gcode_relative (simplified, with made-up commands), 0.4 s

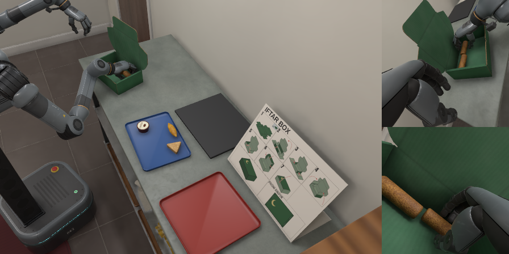R 638 -127 27, 35 -3 -94, 93 -6 35, 36, tips 17 22 123, 26 75 125, 6 74 124, -15 74 121. L 595 188 181, 1 -1 -100, -53 85 -1, 36, tips 17 -21 123, 26 -73 125, 6 -73 124, -15 -73 121. Base. Camera -158 -1345 1128, 50 47 -73, 69 -73 0

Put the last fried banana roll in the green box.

T1 G91 G1 X-28.3 Y2.3 Z57.6 A0.0 B0.0 C0.0 S50.1
T1 M100 (thumb) 0.1 2.4 0.1
T1 M100 (index) 0.1 -1.0 0.0
T2 G91 G1 X0.0 Y0.0 Z0.0 A0.0 B0.0 C0.0 S35.5
